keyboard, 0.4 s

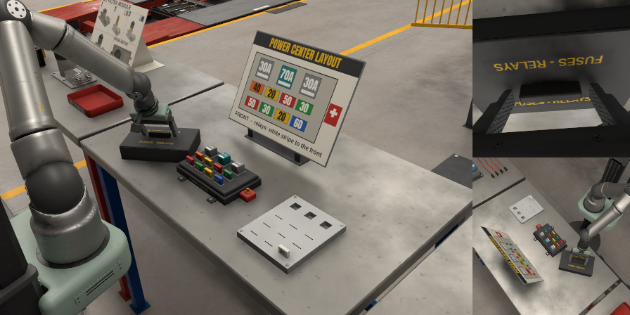R -280 700 1254, 8 90 43, -98 0 18, 92. Base. Camera 767, -3 54 84, 100 5 0

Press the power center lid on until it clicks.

> f1 w1 x40
